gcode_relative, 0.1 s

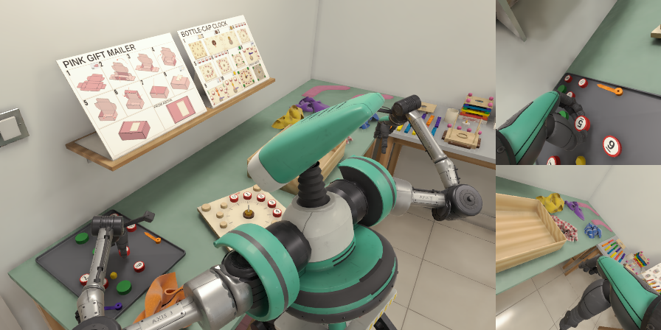R 223 -587 207, 1 2 -100, 65 -76 -1, 96, tips 15 -12 123, 21 106 124, 4 106 125, -13 107 122, -28 104 102. L 534 318 50, 0 -1 -100, -96 28 0, 23, tips 14 -27 124, 25 -64 126, 6 -64 125, -9 -40 60, -21 -39 54. Base. Camera -239 528 824, 61 -57 -55, -68 -73 1

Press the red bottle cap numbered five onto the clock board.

T2 G91 G1 X-9.1 Y-18.4 Z7.9 A0.0 B-0.1 C-6.2 S7.6
T2 M100 (thumb) 0.8 -2.7 -1.6
